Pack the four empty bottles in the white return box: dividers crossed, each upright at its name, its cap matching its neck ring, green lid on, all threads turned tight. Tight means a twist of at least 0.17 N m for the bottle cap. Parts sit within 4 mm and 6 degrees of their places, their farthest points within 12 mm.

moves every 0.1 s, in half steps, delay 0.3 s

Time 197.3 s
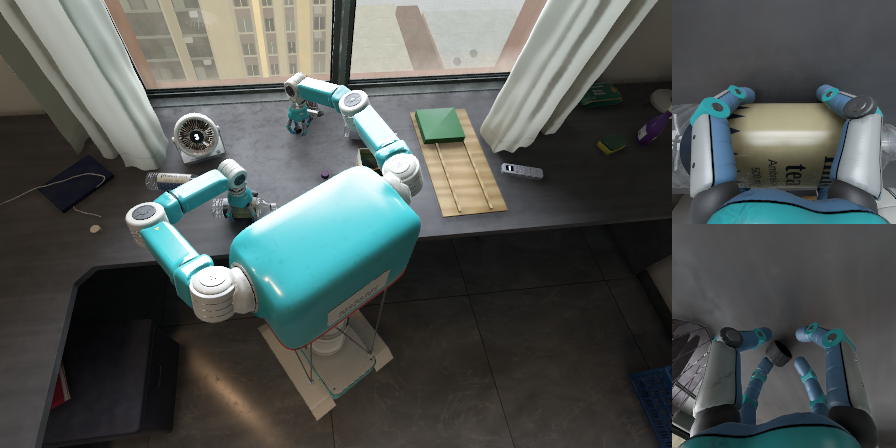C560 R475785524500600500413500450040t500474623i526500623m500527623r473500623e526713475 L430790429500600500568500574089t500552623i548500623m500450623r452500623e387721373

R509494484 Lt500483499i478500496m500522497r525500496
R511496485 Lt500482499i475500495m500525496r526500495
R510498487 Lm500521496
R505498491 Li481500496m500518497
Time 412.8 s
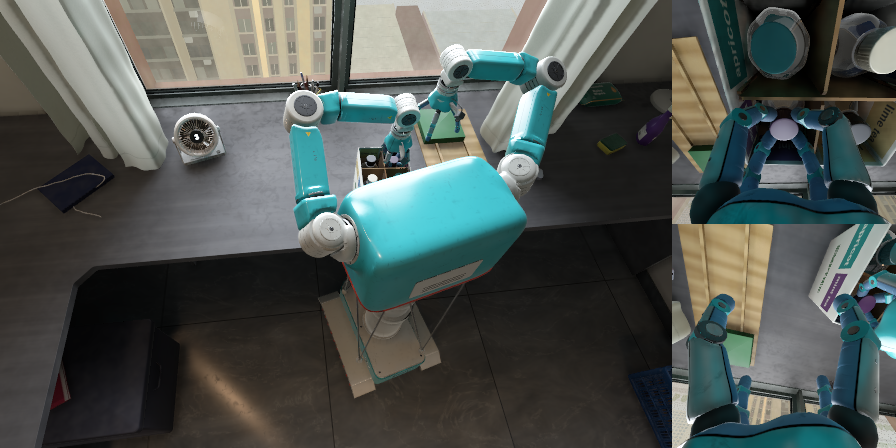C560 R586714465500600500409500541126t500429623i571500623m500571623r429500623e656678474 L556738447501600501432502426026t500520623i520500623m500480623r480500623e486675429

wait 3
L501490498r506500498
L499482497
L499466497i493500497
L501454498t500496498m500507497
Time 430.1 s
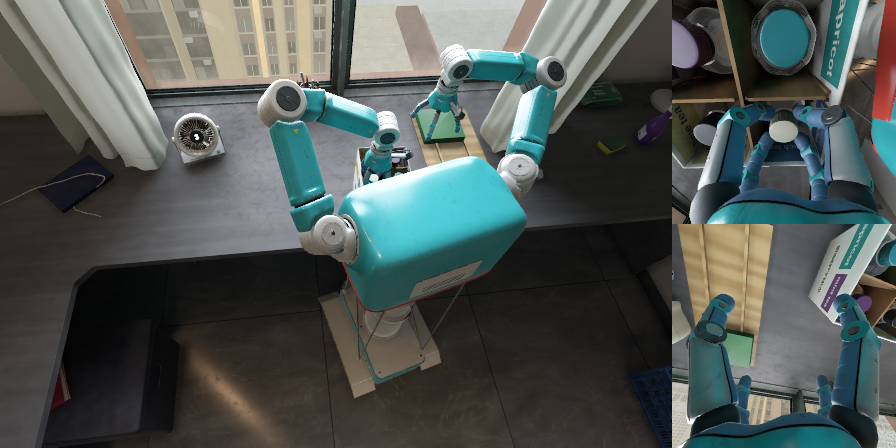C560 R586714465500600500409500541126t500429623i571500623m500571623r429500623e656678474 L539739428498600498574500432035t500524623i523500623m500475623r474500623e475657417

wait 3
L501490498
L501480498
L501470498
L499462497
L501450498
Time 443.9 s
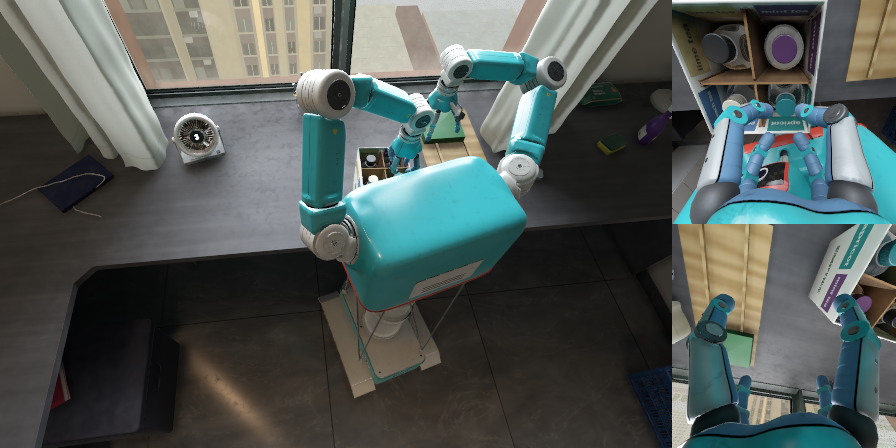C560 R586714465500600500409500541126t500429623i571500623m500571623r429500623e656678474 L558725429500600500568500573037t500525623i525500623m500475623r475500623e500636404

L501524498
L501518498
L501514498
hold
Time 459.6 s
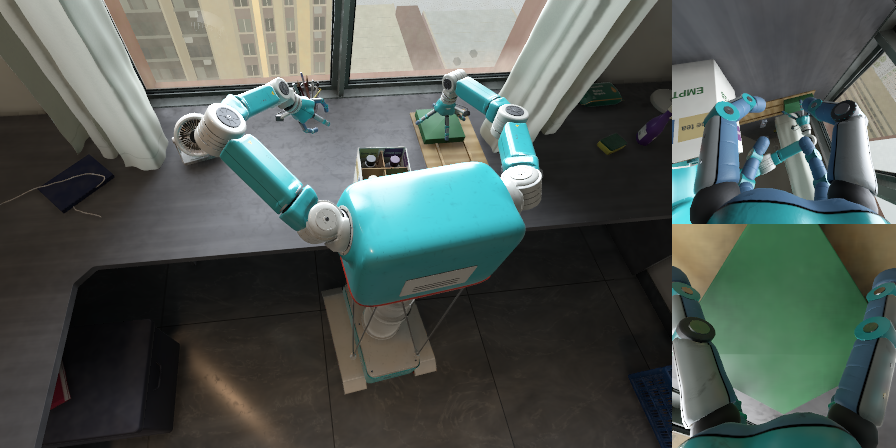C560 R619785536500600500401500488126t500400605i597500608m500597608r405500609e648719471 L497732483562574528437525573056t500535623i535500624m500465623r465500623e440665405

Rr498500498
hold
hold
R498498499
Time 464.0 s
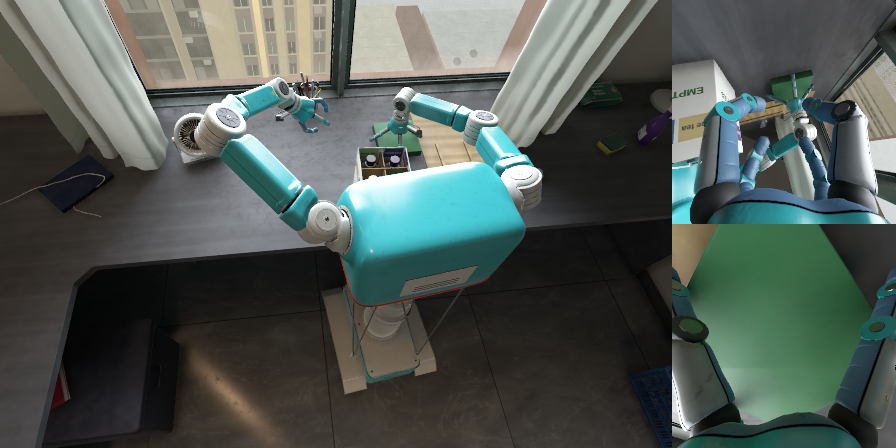C560 R571791515500600500401500489126t500397601i603500602m500603602r397500601e628725471 L497732482562574528437525573056t500535623i535500624m500465623r465500623e440665405

R483500470r501500501
R483500470
R483500470
R484502471
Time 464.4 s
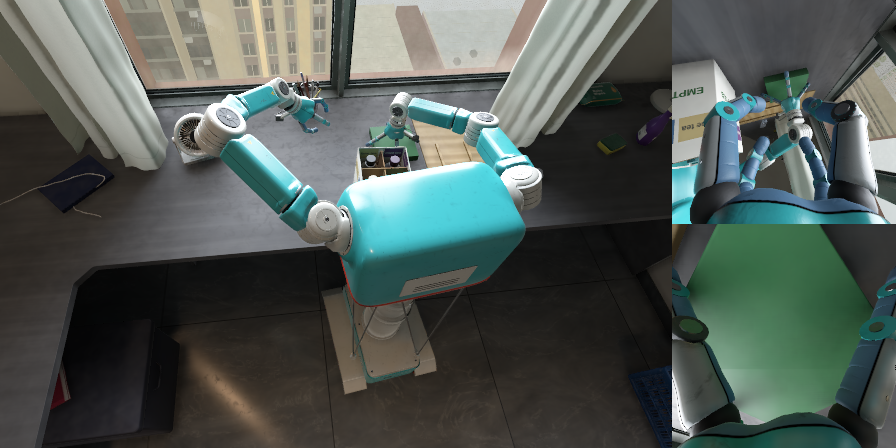C560 R568791509500600500401500489126t500397602i603500602m500603602r397500601e628727470 L497732482562574528437525573056t500535623i535500624m500465623r465500623e440665405

R485502473
R489502478
R493502484
R496502491t500499499
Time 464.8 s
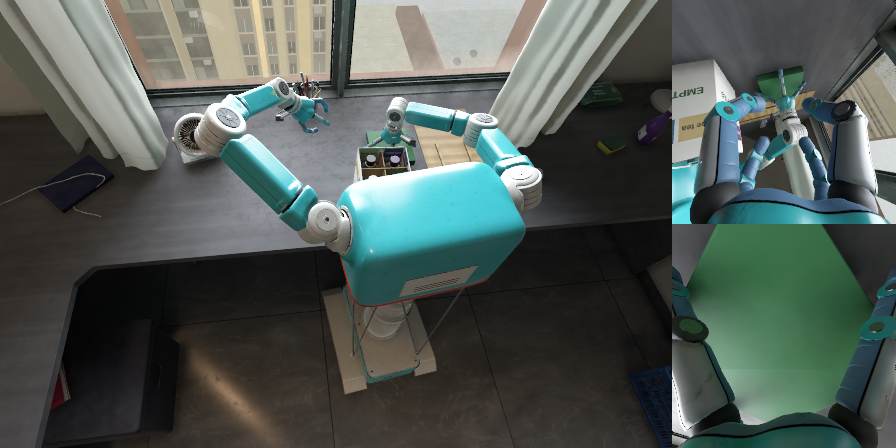C560 R564791503500600500401500489126t500398602i603500602m500603602r398500603e628728470 L497732482562574528437525573056t500535623i535500624m500465623r465500623e440665405

hold
hold
hold
R501492498t500498497i503500497m500502497r497500496
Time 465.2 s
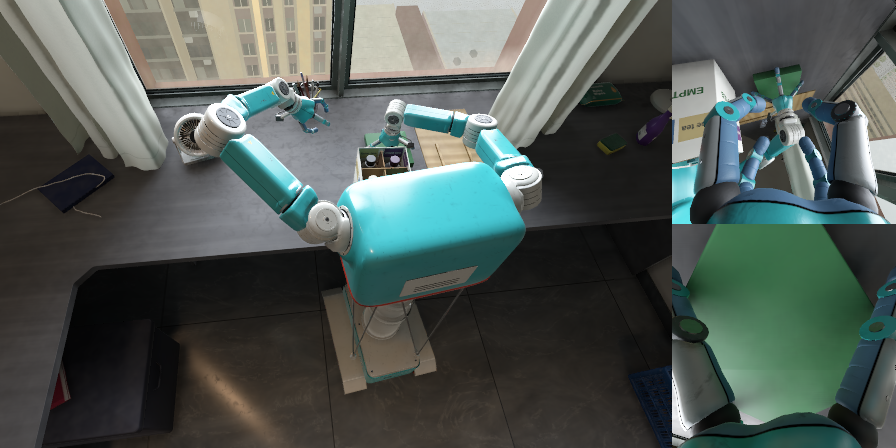C560 R563791500500600501401500489126t500397602i603500602m500603602r398500602e628728470 L497732482562574528437525573056t500535623i535500624m500465623r465500623e440665405

R501480498t500497496r496500495
R501460498
R500442500499498502500t500497496r498500498
R500434500
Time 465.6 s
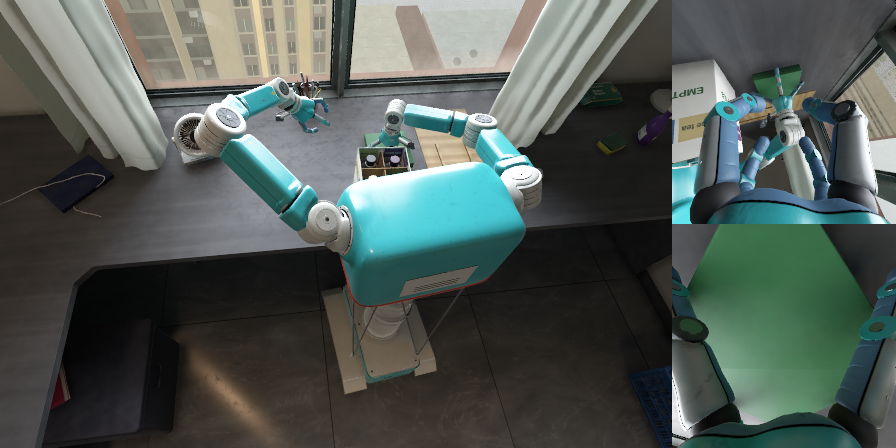C560 R563791500500600500401500489126t500398603i602500602m500603602r396500601e628728470 L497732482562574528437525573056t500535623i535500624m500465623r465500623e440665405

R500434500
R503448499
R501466498t500499499
R501484498
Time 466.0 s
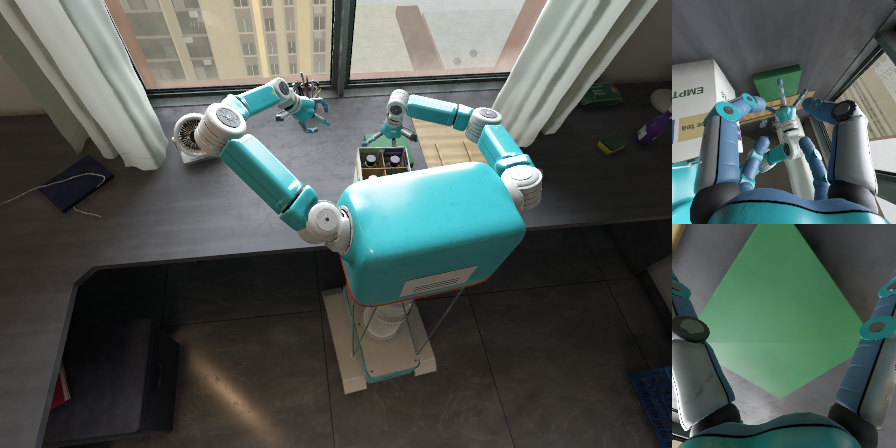C560 R563779500499600500401499488126t500396600i604500600m500602603r396500601e629723471 L497732482562574528437525573056t500535623i535500624m500465623r465500623e440665405

R500492500
hold
hold
hold
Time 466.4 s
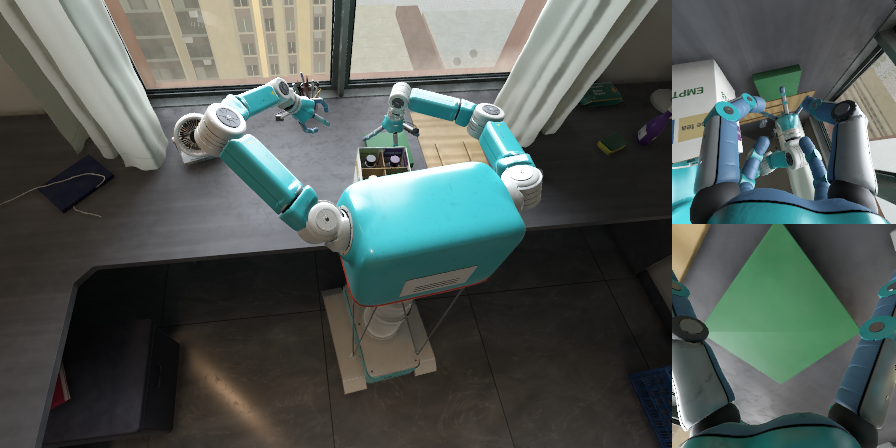C560 R563773500499600499401499488126t500396600i604500600m500602603r396500600e630720472 L497732482562574528437525573056t500535623i535500624m500465623r465500623e440665405

R501498498t500503504i497500503m500499501r503500503
Rt500513513i487500512m500490510r513500512
Rt500524520i476500519m500478517r524500519
Rt500527519i474500517m500475517r526500517
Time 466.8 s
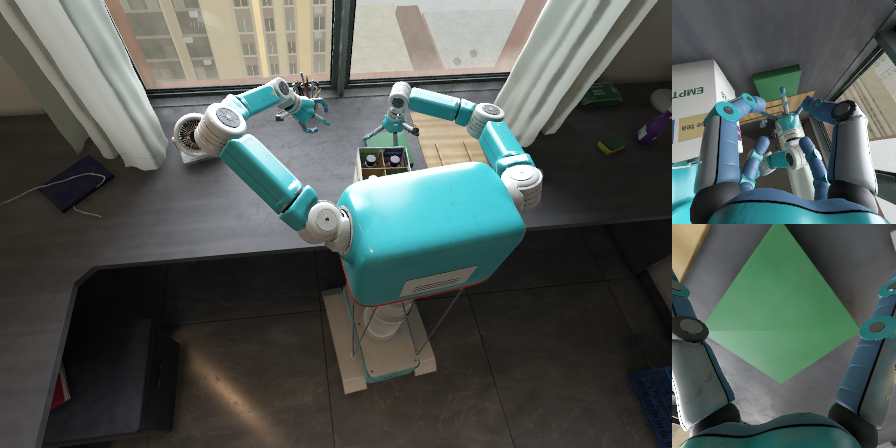C560 R563773500499600499401499488126t500396600i604500600m500602603r396500600e630720472 L497732482562574528437525573056t500535623i535500624m500465623r465500623e440665405

Rt500520511i482500510m500480511r518500510
Rt500511505i491500504m500489506r509500504
Ri498500499m500495502r502500499
Ri502500498r498500498
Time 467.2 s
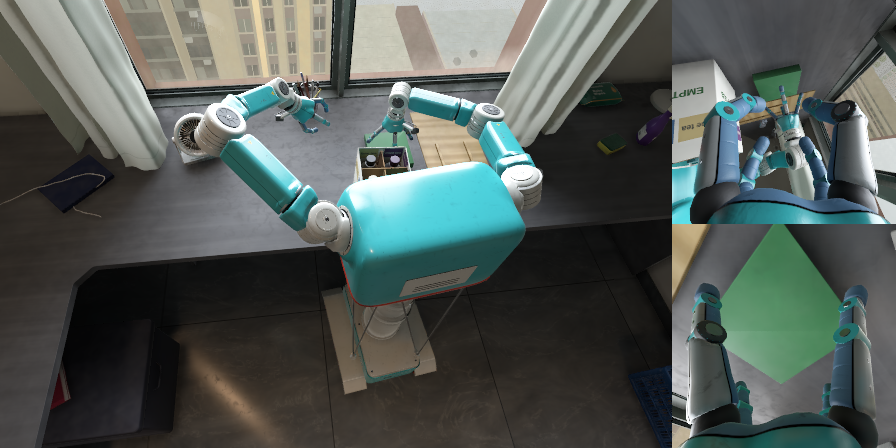C560 R563773500499600499401499488126t500421621i577500622m500580620r423500622e630720472 L497732482562574528437525573056t500535623i535500624m500465623r465500623e440665405

hold
Le493508501
Le484524500
Le479536497
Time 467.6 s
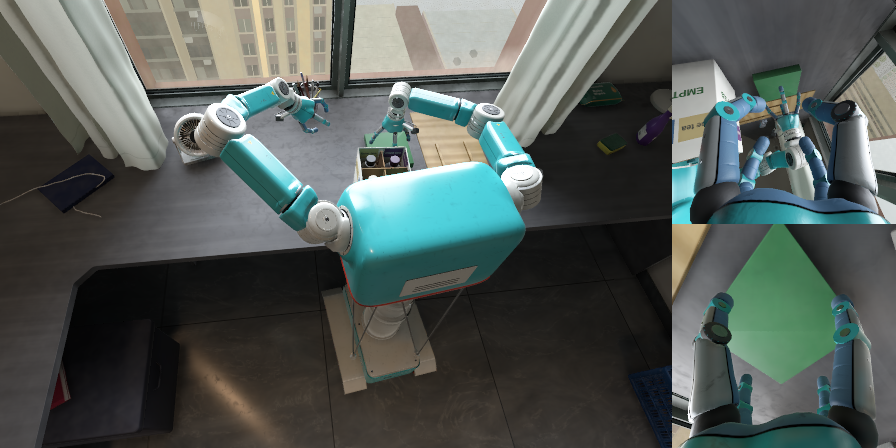C560 R563773500499600499401499488126t500428623i571500624m500573623r429500624e630720472 L497732482562574528437525573056t500535623i535500624m500465623r465500623e440665405

Le479540497
Le480542498
L502496497e481540496
Le484544500
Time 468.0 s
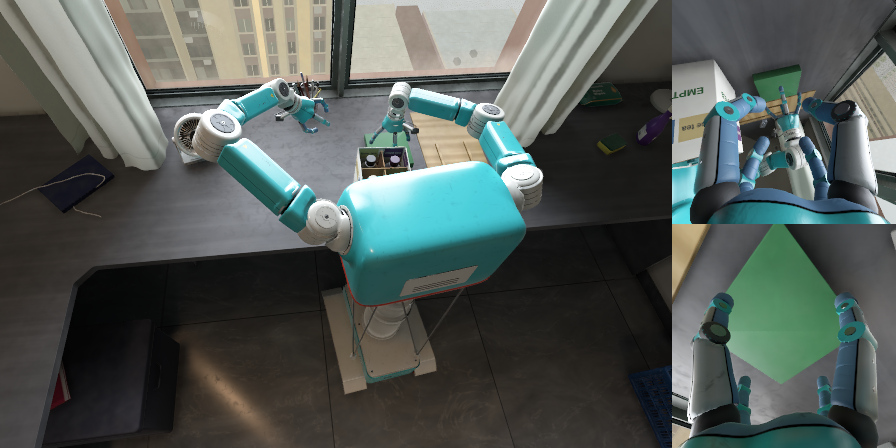C560 R563773500500600499401499488126t500428623i573500623m500573623r427500623e630719472 L497732482561574527437525573056t500535623i535500624m500465623r465500623e437670405

Le486544501
L501498498498500499500e487546502
Le488546500
Le490550501
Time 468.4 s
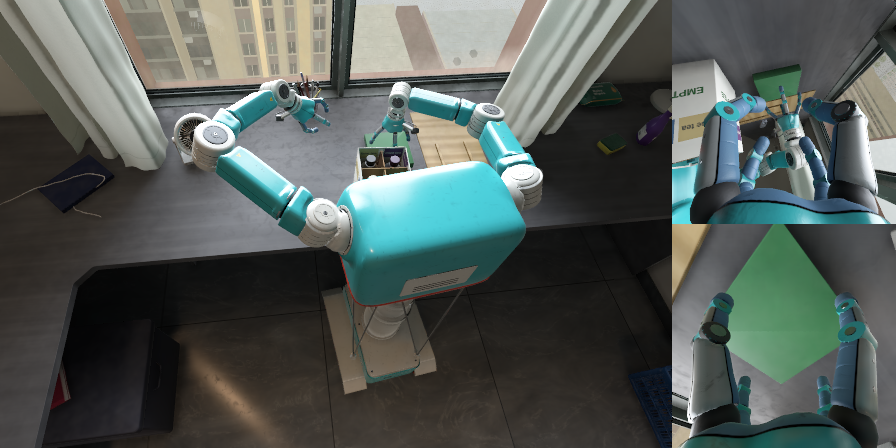C560 R563773500499600499401499488126t500428623i573500623m500573623r427500623e630719472 L497732482561574528437525573056t500535623i535500624m500465623r465500623e433679404

L501498498e492552502
Le495540502
hold
hold
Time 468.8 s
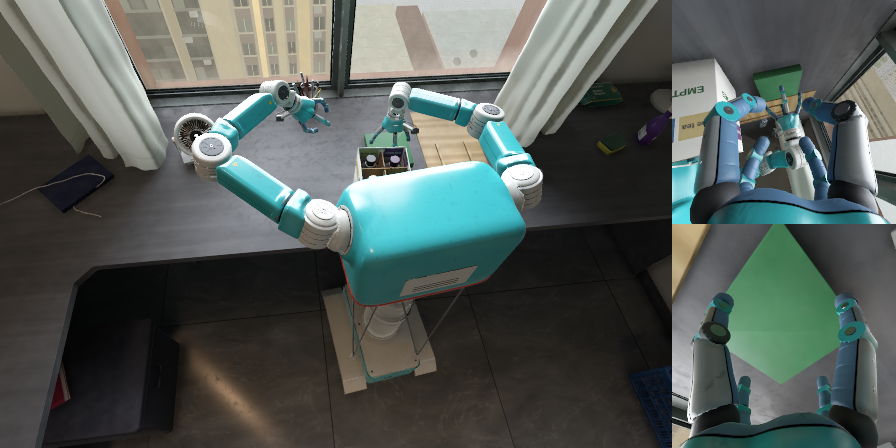C560 R563773500499600499401499488126t500428623i573500623m500573623r427500623e630719472 L497732482561574527437526573056t500535623i535500624m500465623r465500623e430689404

hold
hold
R504494497501498503500t500505500i494500500m500494500r506500500 L507494499
R508488498502494505500t500512500i488500500m500488500r512500500 L515492502
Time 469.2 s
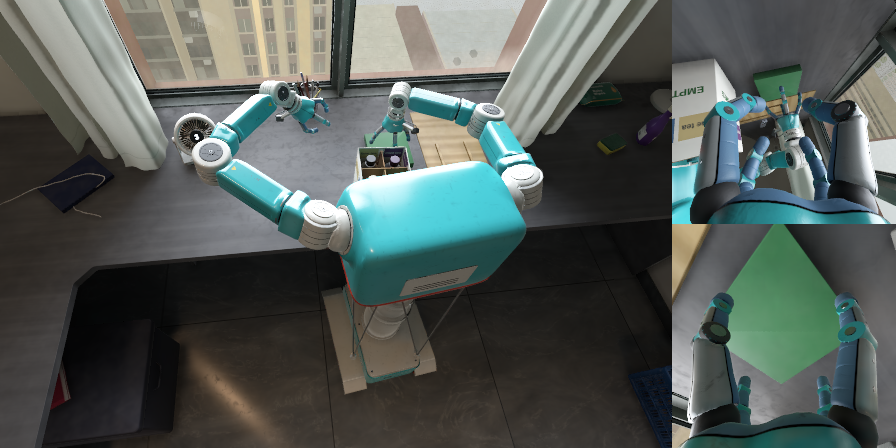C560 R563773500499600499401499488126t500428623i573500623m500573623r427500623e630719472 L497732482561574527437526573056t500535623i535500624m500465623r465500623e430694404

R517482498502488508500i489500500m500488500r511500500 L527496506
R522478498504484514500t500509499i490500499m500489499r510500499 L539504508
R529478498505478519500t500506499i490500499m500489499r510500499 L549518511
R534478496508472523500t500505500i489500500m500489500r511500500 L555530513
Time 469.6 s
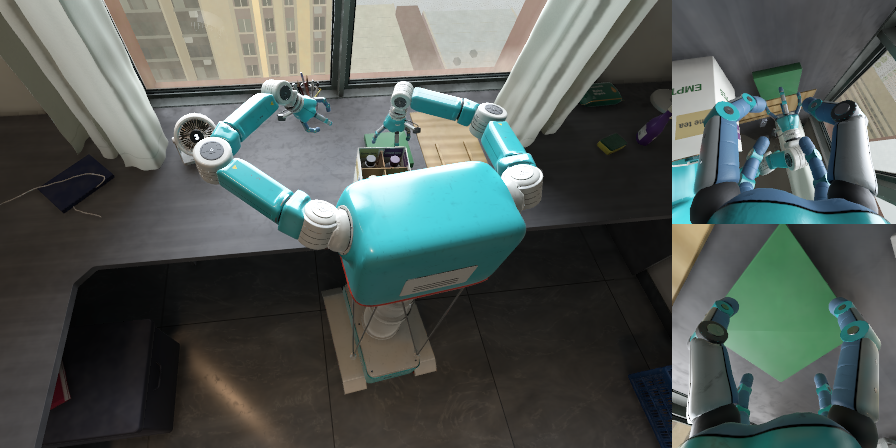C560 R564772500497600500401497484115t500436624i564500624m500564624r436500624e632719472 L499731483561574527437526573056t500535623i535500624m500465623r465500623e430693405

R536480497510470524500t500505500i488500500m500488500r512500500 L557540514
R536482497510470524500t500506500i488500500m500487500r512500500 L555546513
R536488497511470525500t500508500i488500500m500488500r512500500 L550552512
R536490497514470524500t500509500i488500500m500490500r512500500 L549554511
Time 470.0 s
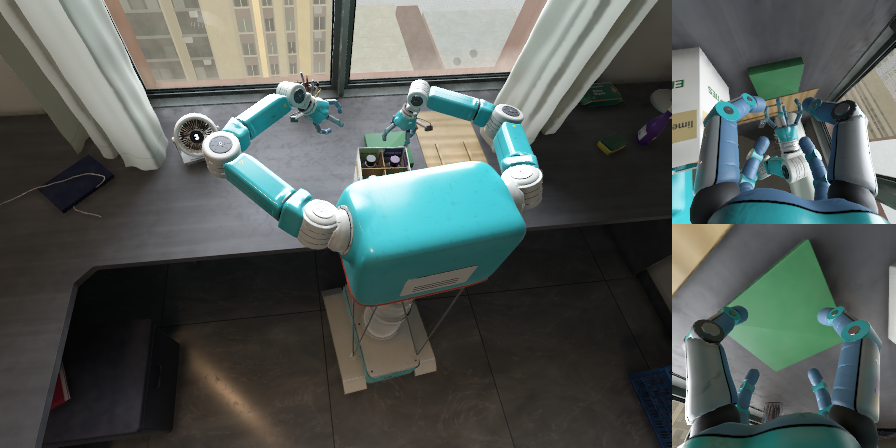C560 R570768500482598503407484467094t500444623i552500623m500551623r448500623e645719471 L510737486562574527437526573056t500535623i535500624m500465623r465500623e434695412

R534494496515472522500t500509500i495500500m500495500r505500500 L547554510
R534498496515472522500t500508500i495500500m500496500r505500500 L545554509
R536502497517472523500t500507500i499500500m500499500r501500500 L542558510
R536506497520474522500t500507499i487500497m500488497r513500497 L542558510
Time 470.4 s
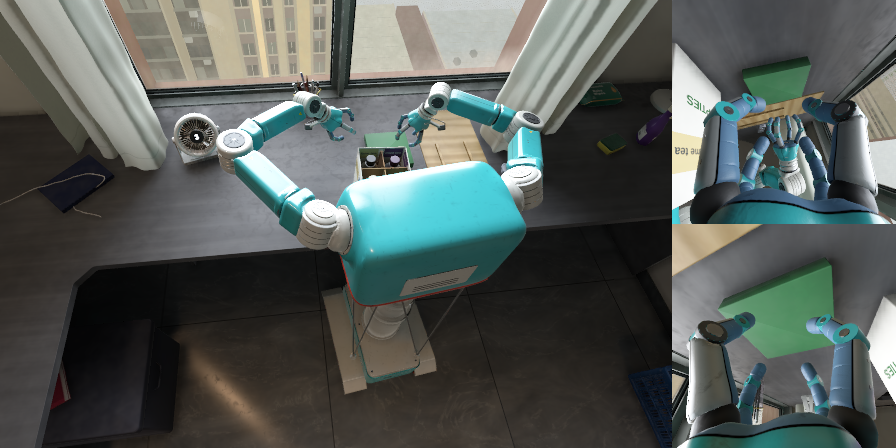C560 R577765500464593507421473445072t500453623i539500623m500538623r461500623e660721466 L521748489562574527437526573056t500535623i535500624m500465623r465500623e440700419

R534512496520474522500t500503500i498500500m500499500r502500500 L541558509
R531518497520476521500t500506499i492500499m500493499r508500499 L537556507
R527524497518480517500t500502500i504500501m500504501r496500501 L531550506
R523526497514484515500 L523538504
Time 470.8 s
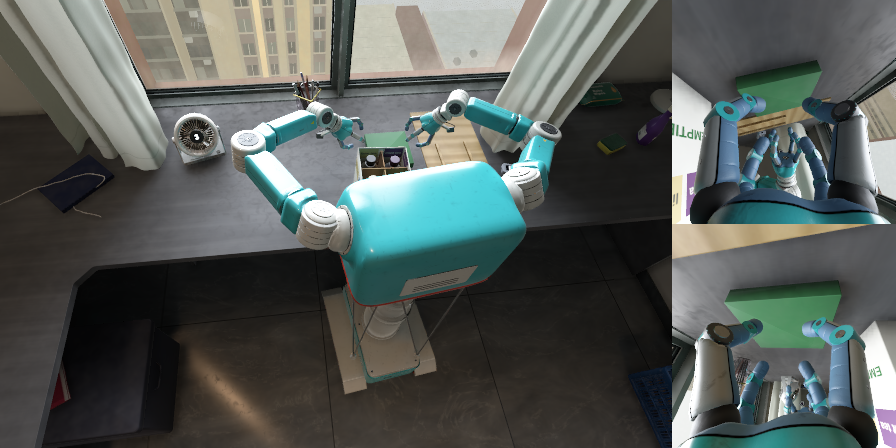C560 R584767500447584510439470427057t500462623i532500622m500532622r468500622e674724458 L530762491562574527437526573056t500535623i535500624m500465623r465500623e447707425

R514522499510488510500 L514524503
R510514499508494507500 L508514502
R504506497 L504506500
Ri501500500
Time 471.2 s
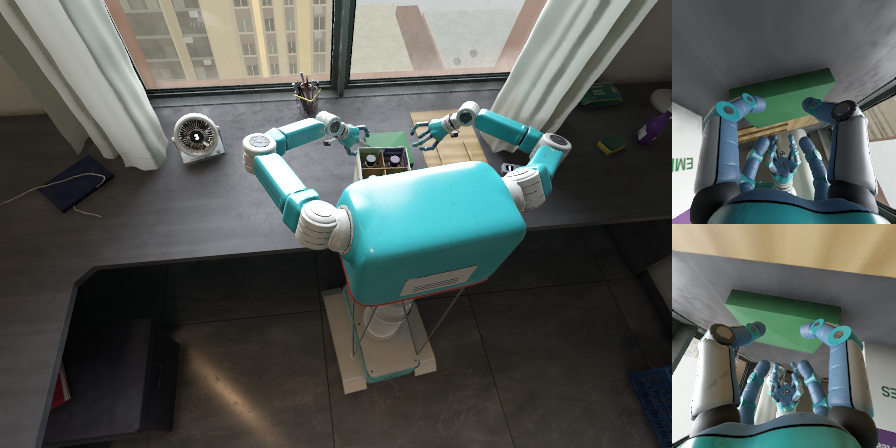C560 R590772500435575512453473416055t500465623i533500623m500534623r467500623e682729450 L536772493562574527437526573056t500535623i535500624m500465623r465500623e454714429

hold
hold
R497504498 L504504497
R492512498 L511514497502500501500
R486526497 L522528498
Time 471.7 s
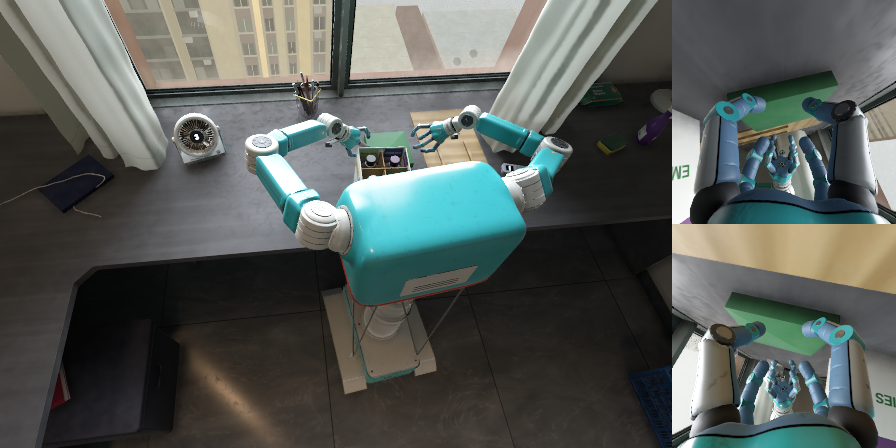C560 R590774500434574513455474414057t500465623i535500623m500535623r465500623e683731448 L537774493562574527437526573056t500535623i535500624m500465623r465500623e455715429

R481536496500498500500e484516507 L528538500
R480534495e482516508 L528536500
R478524494 L527526501
R482514495 L523516499
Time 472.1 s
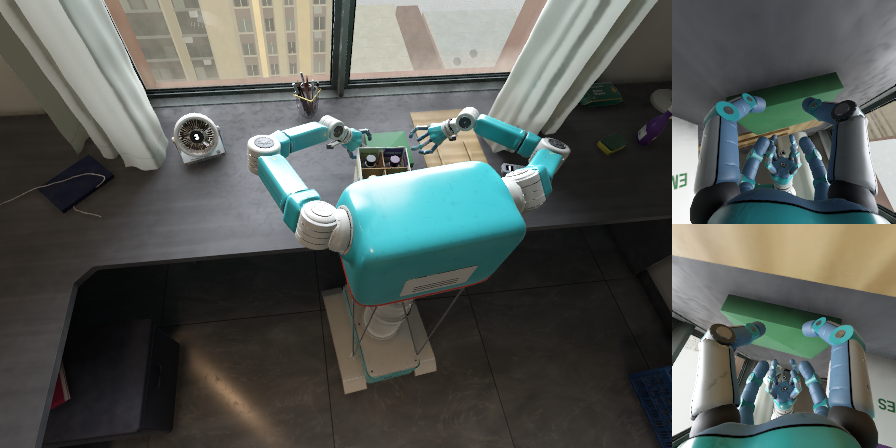C560 R589777499434574512455474414057t500465623i535500623m500535623r465500623e682733449 L540777493561574528437525573056t500535623i535500624m500465623r465500623e457717430

R486508497 L517510498500502500500
L509504500
hold
L501496498
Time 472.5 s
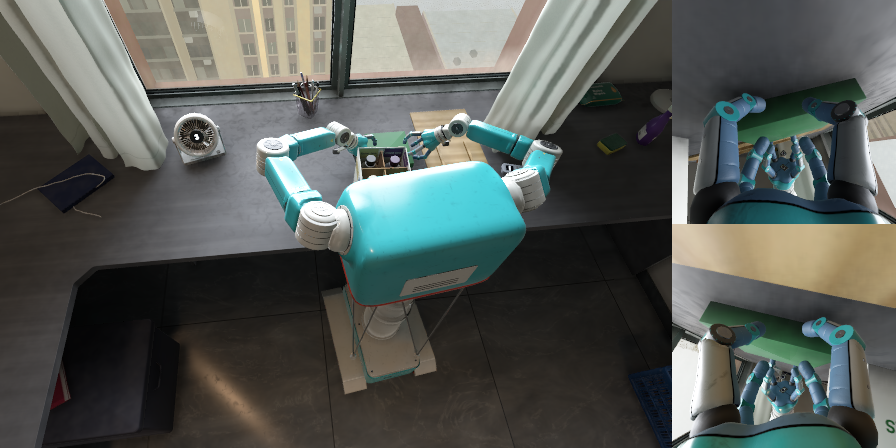C560 R584783499434574512456474414057t500465623i535500623m500535623r465500623e678736450 L545784494561574528437525573056t500535623i535500624m500465623r465500623e462721432

hold
hold
hold
R497498498 L503496499
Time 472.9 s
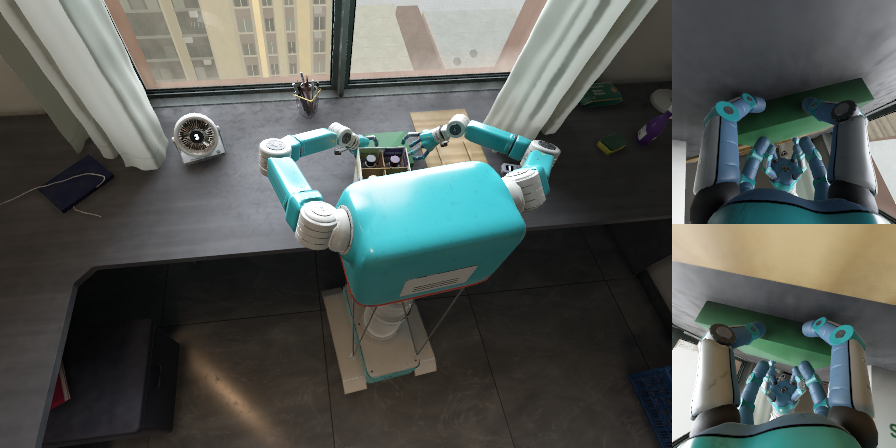C560 R583784499434574512456474414057t500465623i535500623m500535623r465500623e677736450 L546785494562574527437525574056t500535623i535500624m500465623r465500623e463722432

R493498496 L507496499
R490498497 L510498499
R489498496500500500500 L513498498
hold
R491498495 L510498499
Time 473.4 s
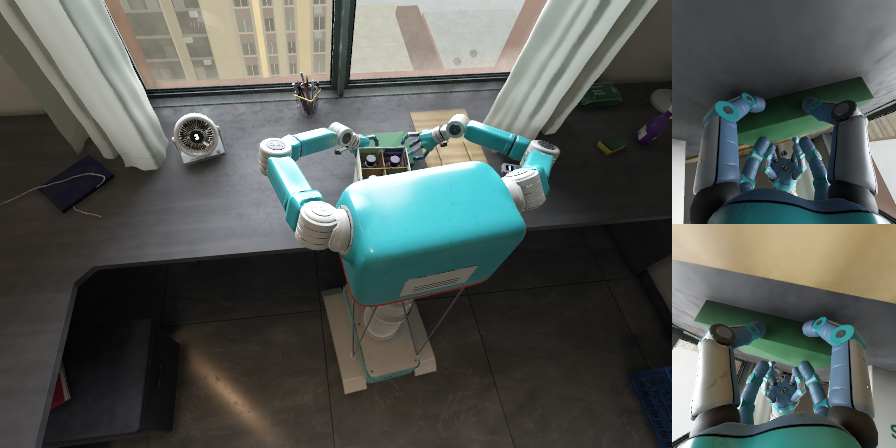C560 R583784499434574512456474414057t500465623i536500623m500535623r465500623e677736451 L547784494562574527437525574056t500535623i536500624m500465623r465500623e464722433

R491498495i497500500 L511498497i497500500
Rt500500501i497500501
R489498496i496500501 L513498498
Rt500503500i495500500m500495500r505500500 Li495500499
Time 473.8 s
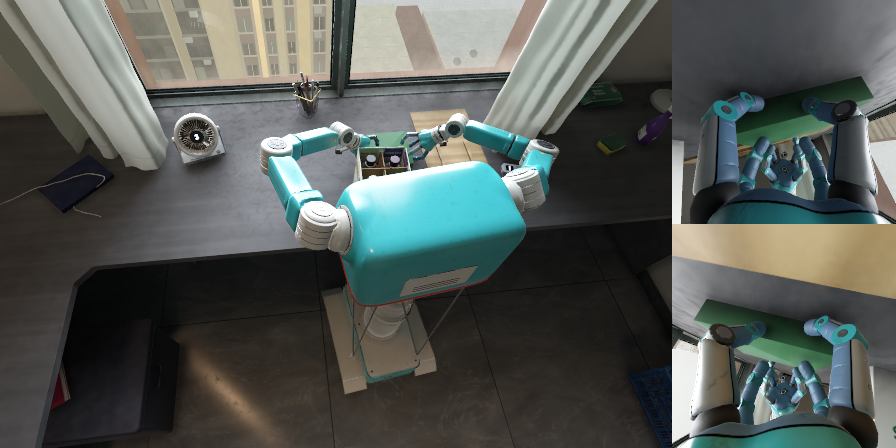C560 R582784499435575512455475414057t500465623i537500623m500535623r465500623e677736451 L547784494561575527437525574057t500535623i537500623m500465623r465500623e464722433

Rt500506498i491500498m500491498r509500498 Li494500499
hold
L511496497i493500499
Rt500503499i494500499m500500501r501500500
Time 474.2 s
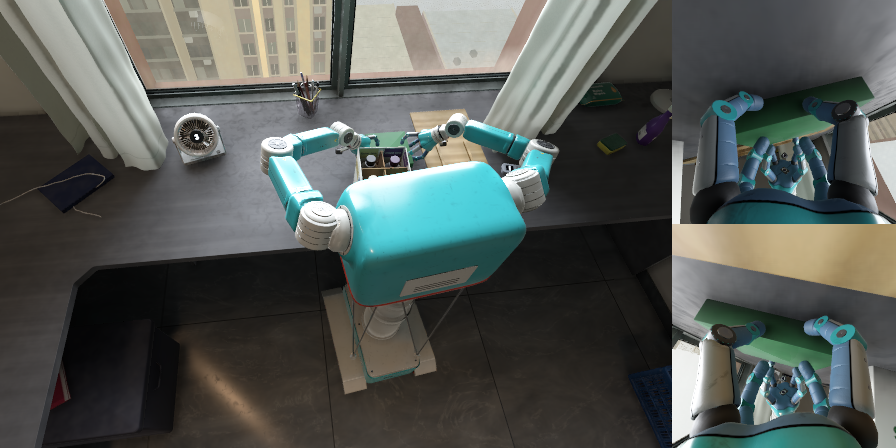C560 R582784499435575512455475414056t500465623i537500623m500534623r466500623e676736451 L547785494561575527437525573057t500536623i538500623m500465623r465500623e465722433

Rt500502500i495500500m500503501r497500501 Lt500499499i492500499
R491492495t500501500i497500500m500505501r495500501 L511490497
R491482495t500500501i498500500r495500501 L513480498i491500499
R490468497m500504501 L512466500i494500499m500502500r502500500
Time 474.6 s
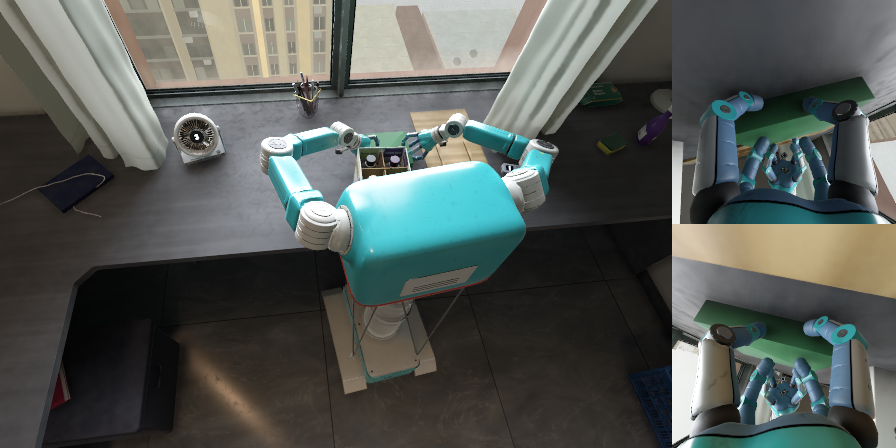C560 R582784499435575512455475414048t500466622i537500623m500527622r474500621e676736451 L547785494561575527437524573057t500536623i538500623m500465623r465500623e465721433

R490456494i498500500r497500501 L510454499t500495499i490500498m500509498r509500498
R491446492 L511446497t500494499
R493438492t500501499i498500500 L513438493
R492428489m500501500 L512426491
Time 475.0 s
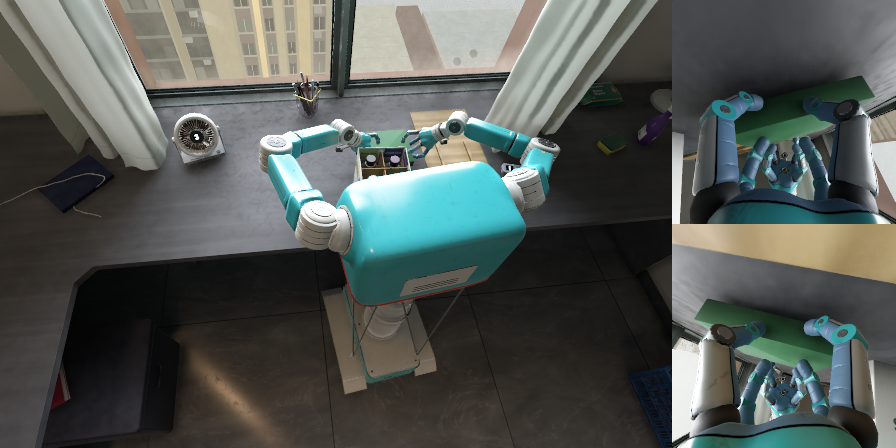C560 R582780499435575512455475414054t500464623i538500623m500532623r469500622e677735452 L547781494560575527437525573057t500536623i538500623m500466623r466500623e464720433

R492420486i496500500 L512418486
R494414483t500506499i490500498m500495498r505500498 L512414484i492500499
R495412481t500507499i488500498m500493498r507500498 L513412482t500497500i494500500m500498501r498500501
R493410480 L511410481t500498500i495500500m500497501r497500501
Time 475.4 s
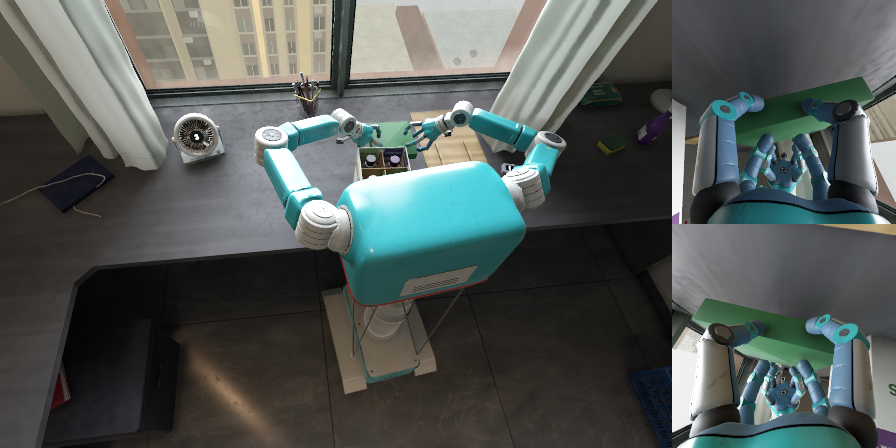C560 R582767498435575512455475414057t500463623i540500623m500533623r467500623e679729453 L548768493561575527437525573048t500535622i537500623m500473621r474500621e462712434

R493410480 L511410481t500499500i497500500m500496501r496500501
R493410480 L514408480m500496501r496500501
R496412479 L514408480t500500501i497500499
R495412476 L513410477m500497500r497500500
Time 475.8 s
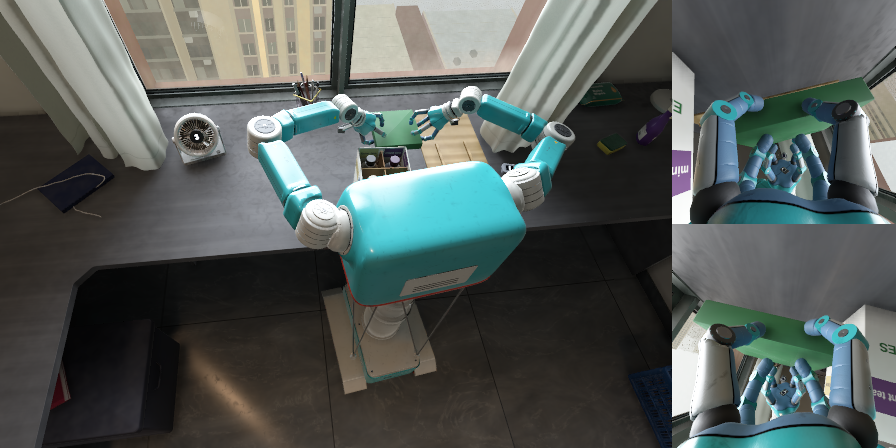C560 R583749494435575512455475414049t500465623i537500623m500527621r473500621e681721454 L548750490560575527436524573050t500535623i538500623m500472622r472500622e458701433

R495412476501500503500t500503500i494500500m500502501r498500501 L512412475i498500500m500498500
R495416472t500501500i496500500m500504501r497500501 L513416473t500499499
R496424466i497500500r496500501 L513422468
R496440466t500499500i498500500m500504501r496500501 L514436467t500496499i493500500m500502500r502500500
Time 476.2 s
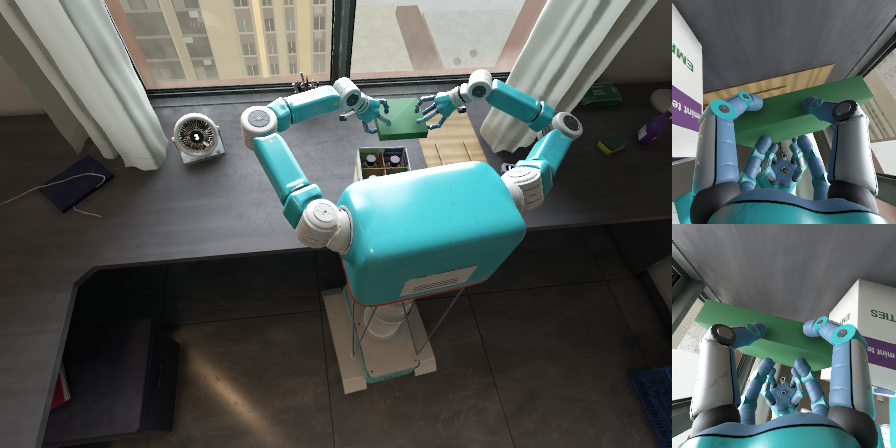C560 R583731490435575512455475414047t500466622i536500622m500526621r474500621e682712455 L548732486560575527437524573055t500537624i539500623m500468623r468500623e456691431

R496458470m500503501r496500501 L513456473t500493498i488500498m500507498r507500498
R495476481i498500500 L513476482t500493499
Ri498500500m500502500r498500500 L509488492m500505499r505500499
Rt500502500i495500500m500501500r500500499
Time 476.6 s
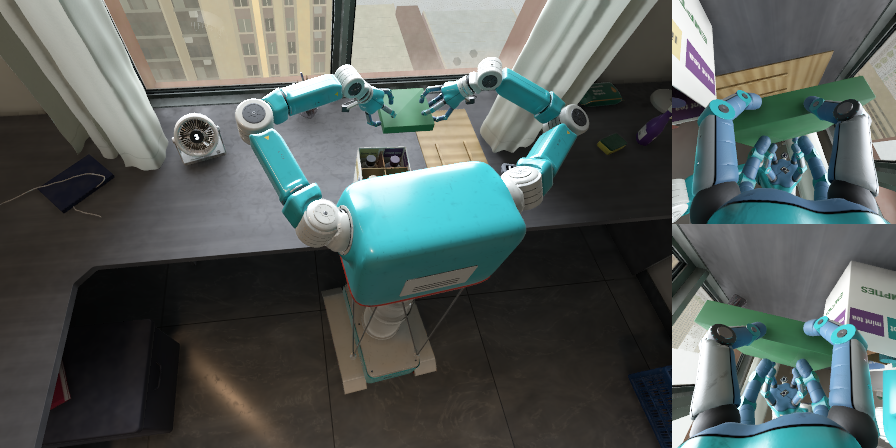C560 R584717484435575513455476414052t500465623i537500623m500530622r470500622e682704456 L549718480560575527437524573055t500537623i540500623m500468622r468500622e455682428

Rt500506500i490500499m500495499r505500499
R494496494t500507499i488500498m500494498r506500498
Rr505500499 Lt500497500i494500500m500498501r498500501 B496500502
Ri489500498m500497499 Lt500498500i496500500m500496501r496500501 B485500507
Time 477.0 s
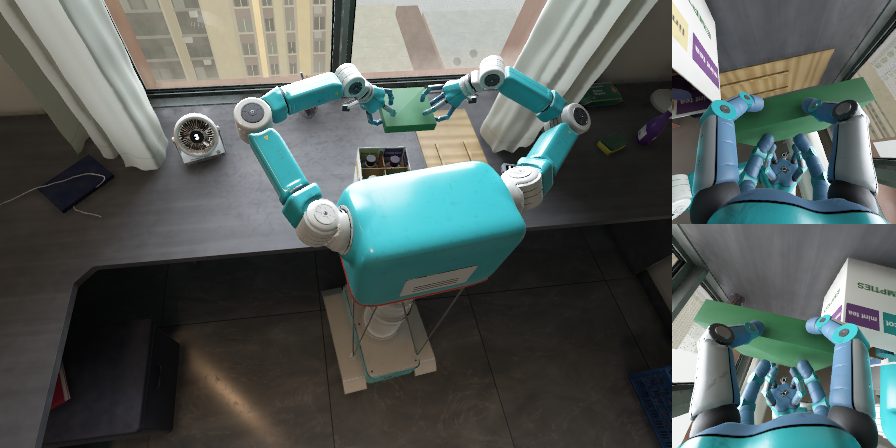C560 R584716483435575513455476414056t500463623i540500623m500532623r468500622e682703456 L549716479560575527437524573047t500535623i537500623m500474621r474500621e455681428

Lt500499500i497500500m500495501r495500501 B471500514
Rt500504499i493500499m500501501r499500501 L511492488502500497500i497500500 B458500521
Rt500502500i495500500m500503501r497500501 Li497500500m500497501r497500501 B448500526
R491496495t500501500i496500500m500504501r496500501 Lt500499500i497500500m500497501r497500501 B444500530
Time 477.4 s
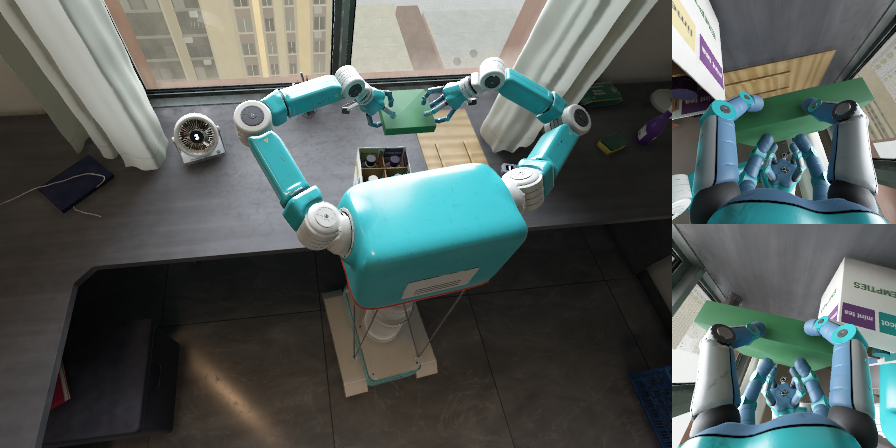C560 R584716480435575512456475414048t500465623i537500623m500526621r474500621e683703453 L549717475560575527436525573050t500535623i538500623m500472622r472500622e455681424

Ri497500500m500504501r496500501 L509496496i497500500 B446501530
Rt500501500i497500500m500504501r496500501 Lt500499500 B453501529
Ri497500500 Lt500499500i498500500 B464502528
Rt500501500i497500500m500502500r498500500 Lt500499500i497500500 B478502524
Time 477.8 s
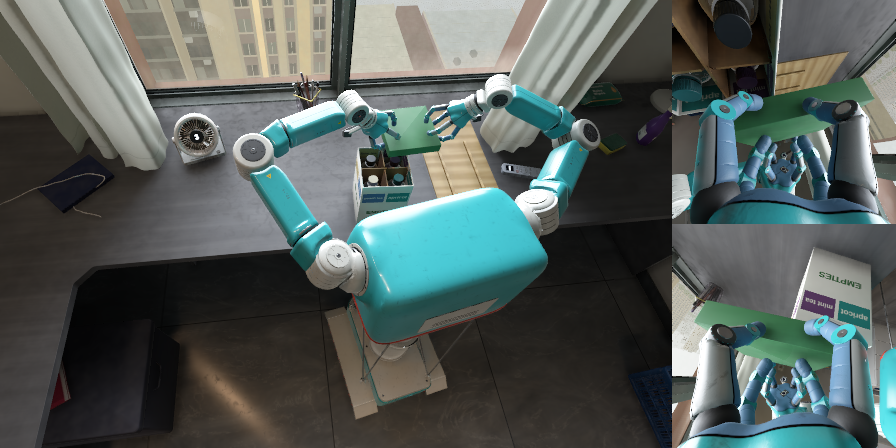C560 R584715458435575508461476411051t500465623i538500623m500529622r471500622e684703440 L549716451558575532431525569054t500536623i539500623m500468623r468500623e458681398

Rm500502500 Lt500496499i493500499m500503499r503500499
R492500502t500501500i497500500r499500500 L506500506t500494498i490500498m500505498r506500498
Rt500502500i495500499m500499500r501500500 Lt500493498i488500498m500507498r507500498
Rt500505499i491500498m500495499r505500499 Lt500494499m500505499
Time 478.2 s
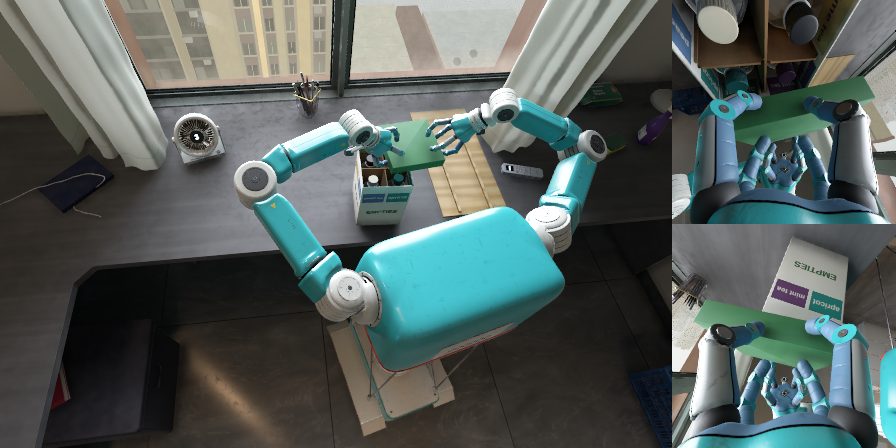C560 R583715446434575506465476410055t500464623i539500623m500532623r468500623e684703430 L549716437557575534429524566056t500537623i540500623m500468623r468500623e461681378

Rt500507499i488500498m500493499r507500499 Lt500496500i492500499m500501500r501500500
Lt500498500i494500500m500498501r497500501
R494498499498500503500i489500498m500497499r503500499 Li496500500m500496501r496500501
Rt500504499i492500499m500501500r499500500 Lt500499500i497500500m500496501r496500501
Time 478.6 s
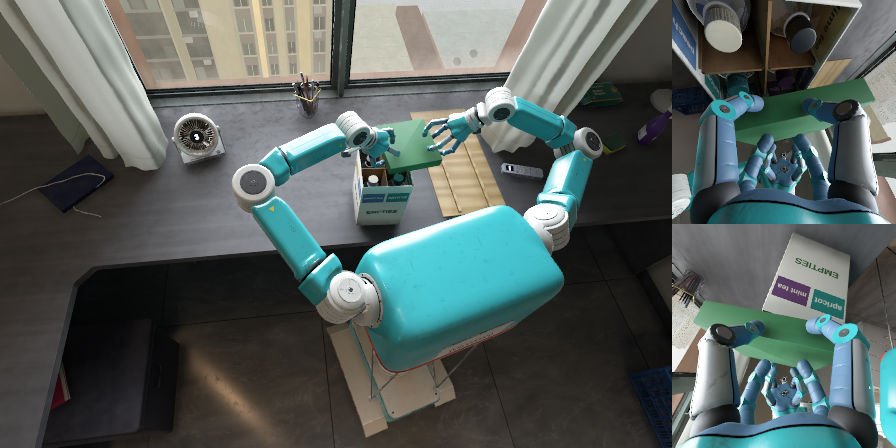C560 R582715446434575504466476409054t500464623i540500623m500531622r470500622e683703431 L548716437557575535428525564048t500535622i537500623m500474621r474500621e460681375

Rt500502499i495500499m500503500r496500500 Lm500496501r496500501
Rt500501500i496500500m500504501r495500501 Li497500500
R488498493t500501500i497500500m500504501 L505498498501502498500t500499500 B500500500
R483500486501502503500t500499500i497500500m500504501r497500501 L498500495501506498500i498500500m500498500
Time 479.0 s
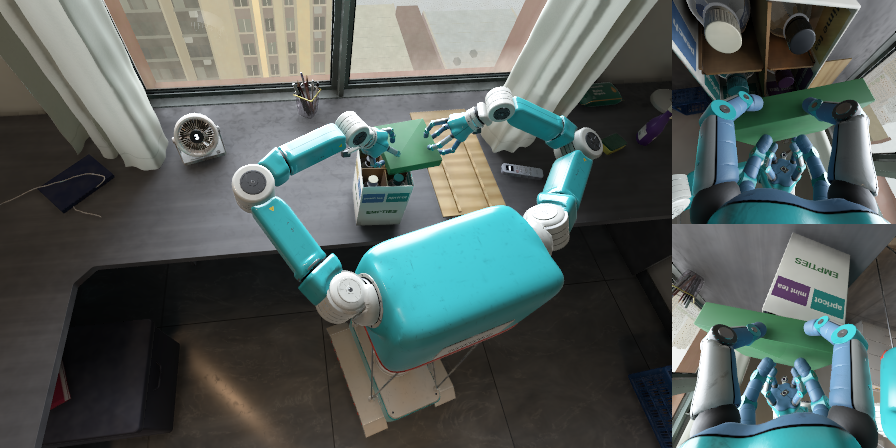C560 R582716446434575504466475409048t500466623i537500623m500527621r473500622e683703431 L547716437557575535428525564052t500535623i538500623m500470622r470500622e460681375

R470502472501508503500i497500500 L484502488502510497500r499500500
R454506460498514503500i498500500r498500500 L466508483502516497500
R440510452498518503500t500501500i497500500r499500500 L452512480502520497500i496500500m500501500r501500500
R435512448500520504500t500504500i493500499m500496499r503500499 L448514478501522498500t500497499i493500499m500504499r503500499
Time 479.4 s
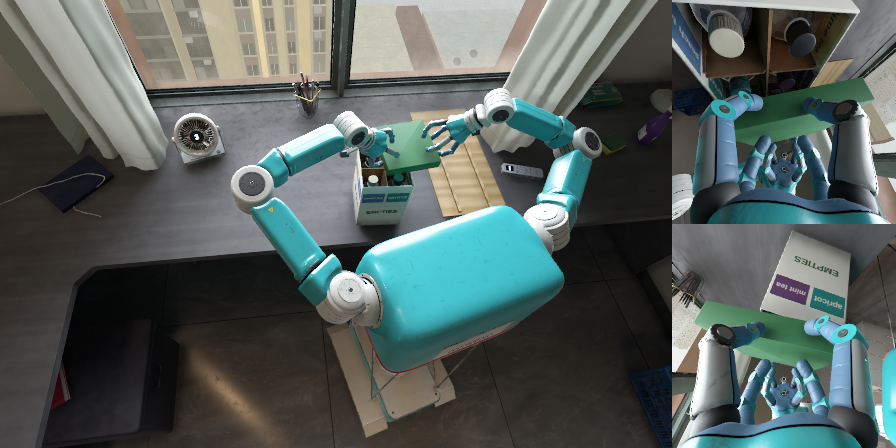C560 R580716445434575506464476410054t500465623i538500623m500532623r469500623e682703432 L546717436557575533429524566055t500536623i538500623m500468623r468500623e459681374

R444510452500518504500t500506499i489500498m500493498r507500498 L456512480501520498500t500495499i491500499m500506499r506500499
R460504466500512504500 L474506485502514497500
R475500479501506503500t500506499r504500499 L489502491502508497500r503500499
R486498488m500499500 Lt500497500i493500500m500499500r499500500
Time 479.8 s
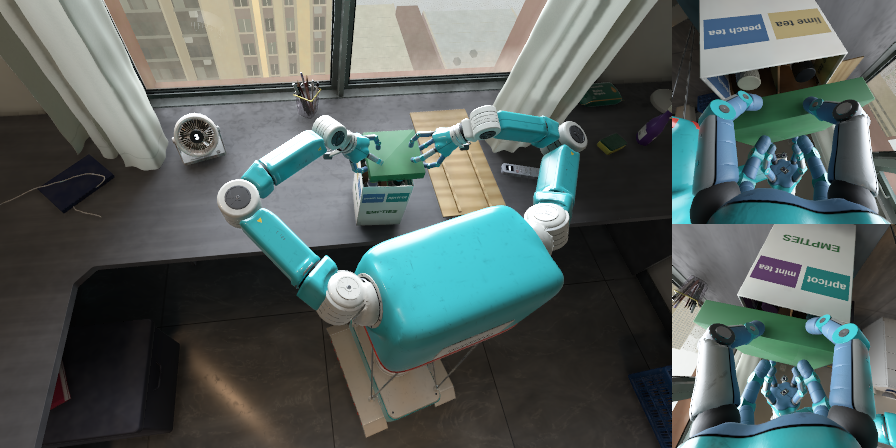C560 R569719436435575514453475416054t500464623i539500623m500531622r469500622e673703437 L534720433561575526439524575054t500536623i539500623m500469622r469500622e452687369

Rt500504499i492500499m500502501r498500501 Lt500498500i495500500m500497501r497500501
Rt500503499i494500499m500504501r497500501 L509496496t500499500i495500500r496500501
Rt500502500i495500500m500504501r496500501 Li496500500m500497501r496500501
R492498498498500503500t500501500i497500500m500504501r495500501 L509496496499502497500i497500500m500497500
